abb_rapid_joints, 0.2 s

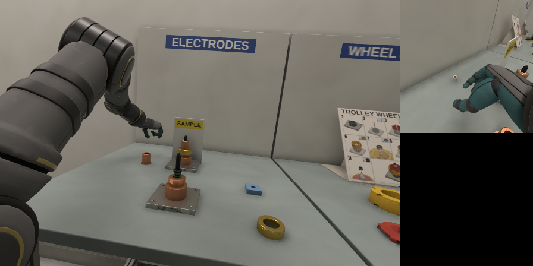R joints 9 39 37 79 -83 56 144, 676 62 933, 62 18 -77, 31 -95 4, 18, tips 13 18 105, 13 61 105, 5 37 63. Torso joints 437. Base. Camera -30 -207 1087, 98 11 -17, 12 -99 9
MoveAbsJ [9.3,39.2,36.6,78.6,-82.9,55.5,143.5], vmax, fine, tool0;
g_MoveTo 18.2;
Set_thumb [12.9,17.8,104.6];
Set_index [12.8,60.7,105.3];
Set_middle [5.3,36.6,62.7];
Set_torso [436.9];
Set_base [0.0,0.0,0.0];

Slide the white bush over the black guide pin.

MoveAbsJ [5.8,52.3,32.7,60.7,-85.9,54.0,140.5], vmax, fine, tool0;
g_MoveTo 17.9;
Set_thumb [12.8,18.4,104.7];
Set_index [12.7,61.1,105.3];
Set_middle [5.4,36.6,63.1];
Set_base [0.1,0.1,0.0];
